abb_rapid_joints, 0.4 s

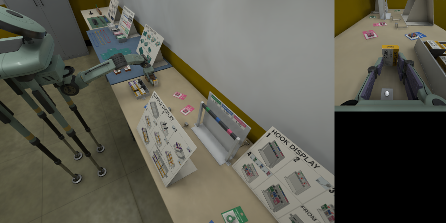R joints 4 110 -128 76 -100 112 139, 816 43 32, 16 -89 -42, -98 -18 0, 35. Torso joints 619. Base. Camera 575 -1040 847, 21 65 -73, 95 -32 -2
MoveAbsJ [3.8,109.8,-127.6,75.8,-100.1,112.2,139.2], vmax, fine, tool0;
g_MoveTo 34.9;
Set_torso [619.4];
Set_base [0.0,0.0,0.0];

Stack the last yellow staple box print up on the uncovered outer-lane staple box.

MoveAbsJ [4.9,113.8,-125.7,76.8,-98.7,113.5,136.5], vmax, fine, tool0;
g_MoveTo 0.0;
Set_base [-0.1,0.1,0.0];
